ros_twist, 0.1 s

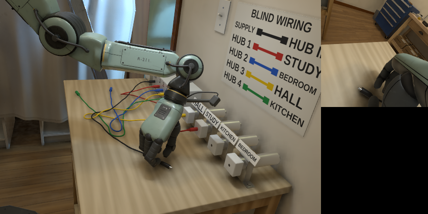R 568 -305 855, 5 4 -100, -84 -53 -7, 9, tips 22 37 128, 24 77 131, 8 53 89, -14 48 79. Base. Camera 314 -866 1315, 35 83 -44, 94 -34 11

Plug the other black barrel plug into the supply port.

twist: {linear: {x: 0.007, y: -0.008, z: -0.056}, angular: {x: -0.08, y: 0.15, z: -0.06}}
gripper: {position: 0.009}
thumb: {thumb_x: 0.000, thumb_y: 0.000, thumb_z: 0.000}
index: {index_x: 0.000, index_y: 0.000, index_z: 0.000}
middle: {middle_x: 0.000, middle_y: 0.000, middle_z: 0.000}
ring: {ring_x: 0.000, ring_y: 0.000, ring_z: 0.000}
cmd_vel: {linear: {x: 0.000, y: 0.000}, angular: {z: 0.00}}
